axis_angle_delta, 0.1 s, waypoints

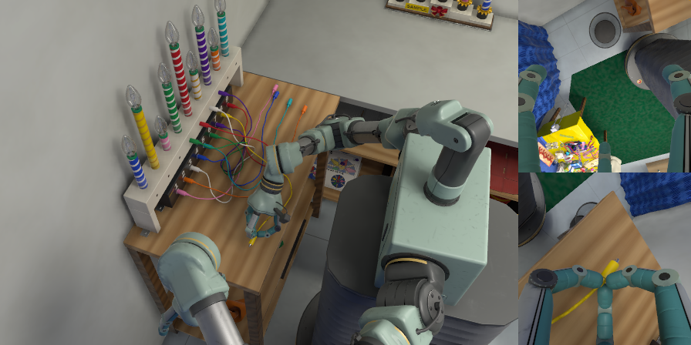R 421 -16 52, 16 54 -83, 94 16 29, 5, tips 0 -11 132, 9 5 130, -8 5 132. L 400 332 362, 0 0 -100, 0 -100 0, 142, tips 0 82 147, 71 -41 147, -71 -41 147. Base. Camera 192 618 1303, 18 -55 -82, -96 -27 -3

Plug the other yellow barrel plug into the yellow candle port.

right position: 1.3 -0.6 4.0; rotation: 0.12 -0.02 -0.99 13.0; gripper: 0.0; thumb: 0.0 0.4 -0.2; index: -0.3 -0.1 -0.2; middle: 0.6 -0.4 -0.4
left position: 0.0 0.0 0.0
base: 0.0 0.0 0.0
